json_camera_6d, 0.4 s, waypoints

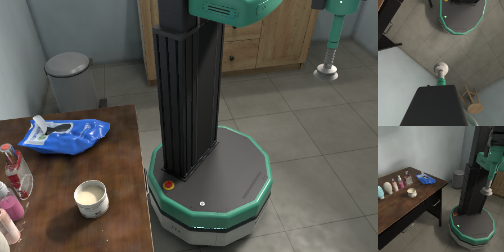R 266 -100 634, 7 75 65, 47 -60 65, 40. Camera 1348, -1 -75 -67
{"arm": {"position": [0.266, -0.100, 0.634], "rotation": [-0.881, -0.258, 0.397, 0.467, -0.605, 0.645], "gripper": 0.040}}

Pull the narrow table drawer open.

{"arm": {"position": [0.257, -0.093, 0.641], "rotation": [-0.881, -0.258, 0.397, 0.467, -0.605, 0.645], "gripper": 0.000}}
